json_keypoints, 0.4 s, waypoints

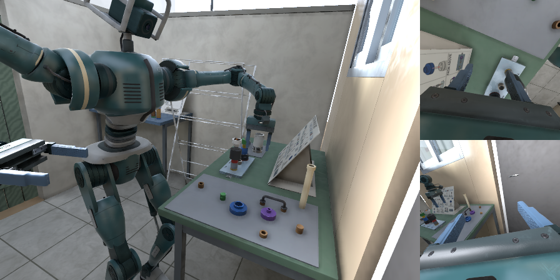R 320 -362 264, 82 57 -4, 57 -82 0, 110. L 453 298 165, -1 0 -100, -95 -31 1, 70. Base. Camera 759 -517 458, -53 79 -31, 82 57 7
{"right": {"points": [221.8, -430.2, 268.7, 283.2, -308.4, 264.0, 357.4, -415.1, 264.2]}, "left": {"points": [453.7, 297.7, 284.6, 410.1, 283.8, 165.0, 495.4, 311.2, 164.3]}, "base": [0.0, 0.0, 0.000]}

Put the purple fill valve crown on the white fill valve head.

{"right": {"points": [221.9, -430.2, 268.5, 283.2, -308.3, 263.9, 357.4, -415.1, 264.0]}, "left": {"points": [511.4, 223.2, 245.8, 468.5, 206.1, 126.3, 552.7, 236.6, 125.3]}}
